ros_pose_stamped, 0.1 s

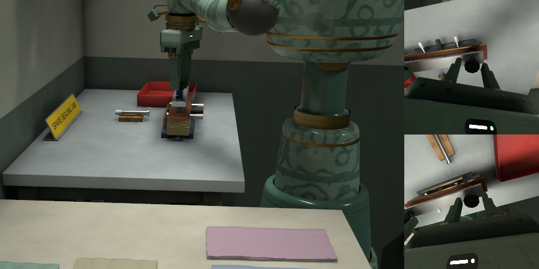R 328 -195 927, 0 -1 -100, -9 -100 1, 46. L 326 -6 929, 0 0 -100, 36 93 0, 46. Base. Camera 249 1390 1202, 2 -96 -27, -100 -2 3
right_pose: {position: {x: 0.3275, y: -0.1951, z: 0.9270}, orientation: {x: 0.999, y: -0.045, z: 0.000, w: 0.004}}
right_gripper: {position: 0.0457}
left_pose: {position: {x: 0.3259, y: -0.0062, z: 0.9295}, orientation: {x: 0.185, y: 0.983, z: -0.002, w: 0.002}}
left_gripper: {position: 0.0461}
base: {forward: 0.0000, left: 0.0000, turn_left: 0.000}

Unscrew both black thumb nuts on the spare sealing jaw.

right_pose: {position: {x: 0.3277, y: -0.1950, z: 0.9273}, orientation: {x: 0.953, y: -0.304, z: 0.003, w: 0.002}}
left_pose: {position: {x: 0.3254, y: -0.0057, z: 0.9290}, orientation: {x: 0.435, y: 0.900, z: -0.002, w: 0.001}}
